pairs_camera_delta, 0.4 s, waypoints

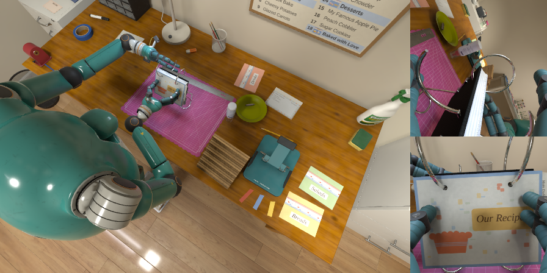R -179 -228 932, 50 -75 42, 86 47 -19, 100, tips 0 -59 146, 12 58 147, -12 58 146. L -152 -332 920, 89 46 -5, -11 11 -99, 126, tips 0 75 146, 12 -74 147, -12 -74 147. Base. Camera 948, -1 -35 -94

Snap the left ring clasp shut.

R: position x=+0 y=+0 z=+0 rotation rx=+0.0 ry=+0.0 rz=+0.0 thumb thumb_x=+0 thumb_y=+0 thumb_z=+0 index index_x=+0 index_y=+1 index_z=+0 middle middle_x=+0 middle_y=+0 middle_z=+0 | L: position x=-12 y=+7 z=-11 rotation rx=+17.4 ry=+11.1 rz=-1.9 thumb thumb_x=+0 thumb_y=+0 thumb_z=+0 index index_x=+0 index_y=+1 index_z=+0 middle middle_x=+0 middle_y=+2 middle_z=+1 | base forward=+0 left=+0 turn_left=+0.0
